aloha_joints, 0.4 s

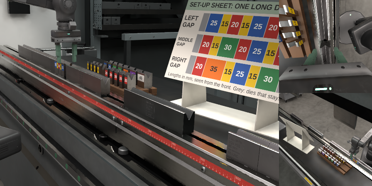R joints 24 8 94 0 78 92, 355 -203 93, 0 -1 -100, -90 43 -1, 55. Torso joints 349. Base. Camera -744 -1184 339, 84 48 -25, 50 -86 3
[0.416, 0.133, 1.639, -0.004, 1.364, 1.602, 0.50, 0.349, 0.000, 0.000, 0.000]

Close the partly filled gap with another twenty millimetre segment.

[0.540, 0.198, 1.512, -0.003, 1.428, 1.478, 0.50, 0.349, 0.000, 0.000, 0.000]
